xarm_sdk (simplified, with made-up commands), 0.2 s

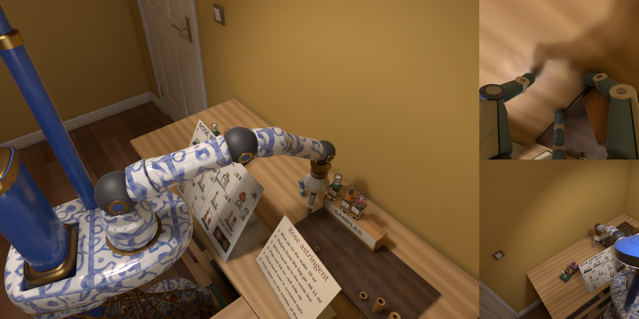R 678 58 18, -1 4 -100, 35 -93 -4, 85, tips 0 -51 146, 44 25 147, -43 25 147. Base. Camera 217 -645 978, 19 71 -68, 96 -29 -4
arm.set_servo_cartesian([677.9, 58.5, 17.6, -177.7, -0.2, 20.7])
arm.set_gripper_position(507)
arm.move_thumb(0.0, -50.8, 146.5)
arm.move_index(43.5, 25.3, 146.7)
arm.move_middle(-43.5, 24.8, 146.6)
base.move(0.0, 0.0, 0.0)

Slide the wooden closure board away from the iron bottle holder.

arm.set_servo_cartesian([685.8, 31.5, 17.1, -177.9, -0.2, 21.0])
arm.set_gripper_position(551)
arm.move_thumb(0.0, -50.8, 146.1)
arm.move_index(43.7, 27.0, 146.5)
arm.move_middle(-47.4, 39.5, 145.6)
base.move(0.0, 0.1, 0.0)
